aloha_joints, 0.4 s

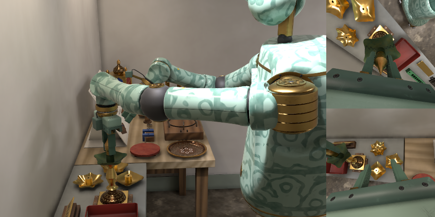R joints 49 45 -36 107 -151 90 -14, 566 -228 239, 55 30 -78, 48 -88 0, 51. L joints 91 -8 -90 41 -127 105 60, 569 -29 197, 0 0 -100, -69 73 0, 29. Torso joints 371. Base. Camera 161 1074 714, 19 -93 -31, -98 -20 -2
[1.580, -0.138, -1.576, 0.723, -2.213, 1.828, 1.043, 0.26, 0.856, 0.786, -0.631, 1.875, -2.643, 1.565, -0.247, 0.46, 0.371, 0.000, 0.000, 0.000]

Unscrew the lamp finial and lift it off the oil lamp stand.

[1.551, -0.133, -1.502, 0.742, -2.314, 1.866, 1.938, 0.00, 0.855, 0.787, -0.631, 1.877, -2.643, 1.565, -0.246, 0.46, 0.371, 0.000, 0.000, 0.000]
